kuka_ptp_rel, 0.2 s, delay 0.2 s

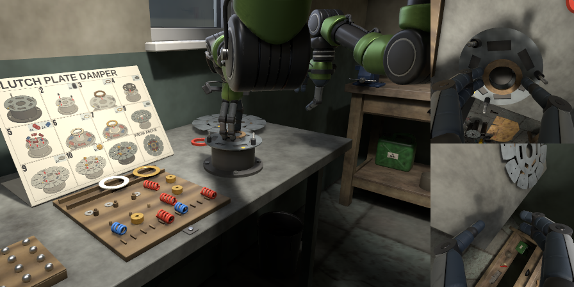R joints 33 -10 118 0 -110 0, 408 -435 148, 52 -33 -79, 66 -43 61, 60, tips 0 -39 145, 12 38 146, -12 38 146. L joints -40 14 82 20 -61 147, 467 -148 91, 0 0 -100, 37 -93 0, 63, tips 0 41 146, 12 -39 147, -12 -39 147. Torso joints 795. Base. Camera -85 524 347, 64 -70 -32, -74 -68 -1

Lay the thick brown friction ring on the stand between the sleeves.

R: GRIP(60.5)
L: PTP_REL {A1 0.06, A2 -0.43, A3 0.08, A4 0.10, A5 0.31, A6 -0.20}
L: GRIP(48.7)
